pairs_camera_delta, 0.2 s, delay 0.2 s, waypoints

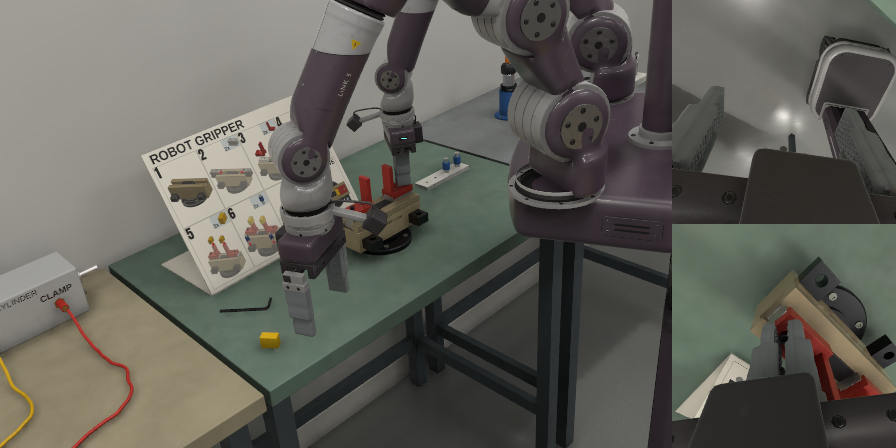R 139 -97 1507, 12 87 48, 11 47 -88, 8. L -19 108 981, 12 87 47, 42 -48 77, 94. Base. Camera 764, -12 -87 -47

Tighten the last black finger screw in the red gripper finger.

R: position x=+0 y=+1 z=+0 rotation rx=+0.0 ry=-0.1 rz=+0.0 grip=+9 | L: position x=+0 y=+0 z=+0 rotation rx=+0.0 ry=+0.0 rz=+0.1 | base forward=+0 left=+0 turn_left=+0.1
